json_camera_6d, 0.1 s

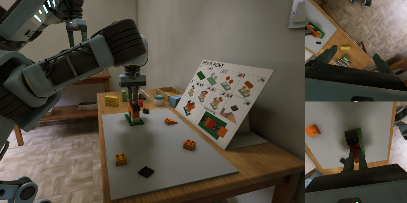R -87 0 838, 0 96 30, -95 9 -31, 14. L -369 -276 928, 0 95 30, -77 -19 61, 110. Base. Camera 347, 0 -95 -30
{"right": {"position": [-0.087, 0.000, 0.838], "rotation": [0.323, 0.281, -0.904, -0.946, 0.095, -0.309], "gripper": 0.014}, "left": {"position": [-0.369, -0.276, 0.928], "rotation": [-0.638, 0.232, -0.734, -0.770, -0.188, 0.610], "gripper": 0.110}, "base": [0.000, 0.000, 0.000]}

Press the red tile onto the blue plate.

{"right": {"position": [-0.087, -0.005, 0.836], "rotation": [0.323, 0.281, -0.904, -0.947, 0.094, -0.309], "gripper": 0.014}, "left": {"position": [-0.368, -0.276, 0.928], "rotation": [-0.638, 0.232, -0.734, -0.770, -0.189, 0.610], "gripper": 0.110}, "base": [0.000, 0.000, 0.000]}
